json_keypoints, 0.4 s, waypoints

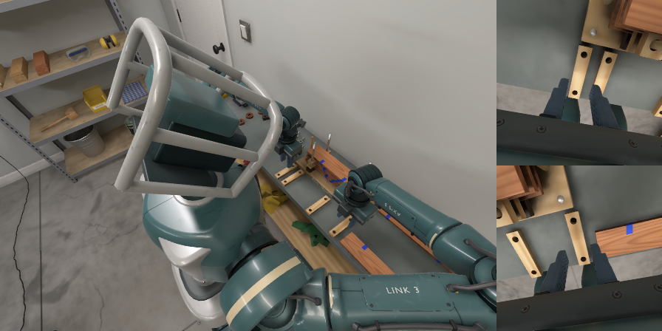R 380 -139 64, 0 0 -100, 0 -100 0, 34. L 379 155 68, 0 0 -100, -1 -100 0, 32. Base. Camera 6 -294 750, 27 59 -76, 84 -53 -11
{"right": {"points": [380.1, -138.7, 184.3, 379.6, -112.0, 64.3, 379.6, -165.7, 64.4]}, "left": {"points": [378.8, 155.5, 188.0, 378.4, 129.5, 68.0, 378.7, 181.5, 68.0]}, "base": [0.0, 0.0, 0.000]}

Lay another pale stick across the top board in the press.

{"right": {"points": [379.9, -138.9, 133.2, 379.4, -112.3, 13.2, 379.4, -166.0, 13.3]}, "left": {"points": [378.1, 156.2, 183.3, 378.0, 130.1, 63.3, 378.1, 182.2, 63.3]}}
